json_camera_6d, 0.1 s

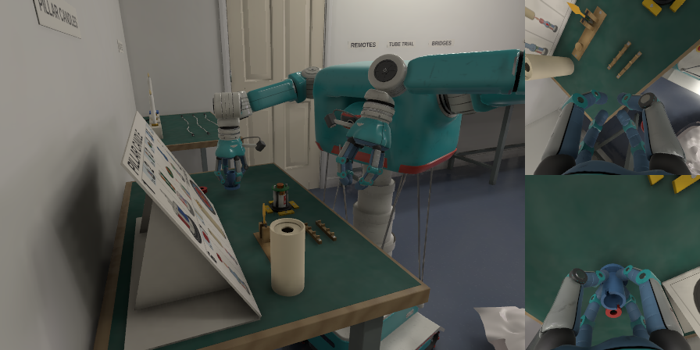R -87 17 921, 3 94 33, -85 20 -49, 19, tips 0 -15 121, 16 0 122, 0 17 122, -16 0 122. L 185 13 647, -28 95 13, -25 -20 95, 23, tips 0 19 123, 19 0 123, 0 -18 123, -19 0 123. Camera 366, -3 -94 -34
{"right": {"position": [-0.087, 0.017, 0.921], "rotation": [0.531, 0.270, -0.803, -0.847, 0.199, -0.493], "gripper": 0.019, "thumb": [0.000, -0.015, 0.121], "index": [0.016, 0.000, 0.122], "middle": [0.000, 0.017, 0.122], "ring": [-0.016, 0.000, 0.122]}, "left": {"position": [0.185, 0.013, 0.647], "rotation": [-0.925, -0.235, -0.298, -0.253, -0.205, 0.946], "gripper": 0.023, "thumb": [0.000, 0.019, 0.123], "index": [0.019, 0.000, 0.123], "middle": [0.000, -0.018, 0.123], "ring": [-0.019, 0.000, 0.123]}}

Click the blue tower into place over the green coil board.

{"right": {"position": [-0.088, -0.002, 0.915], "rotation": [0.532, 0.270, -0.803, -0.847, 0.199, -0.494], "gripper": 0.004, "thumb": [0.000, 0.021, 0.088], "index": [-0.029, 0.000, 0.068], "middle": [0.000, -0.029, 0.068], "ring": [0.029, 0.000, 0.068]}, "left": {"position": [0.185, 0.013, 0.647], "rotation": [-0.925, -0.235, -0.298, -0.253, -0.205, 0.946], "gripper": 0.023, "thumb": [0.000, 0.018, 0.122], "index": [0.019, 0.000, 0.123], "middle": [0.000, -0.018, 0.123], "ring": [-0.019, 0.000, 0.123]}}
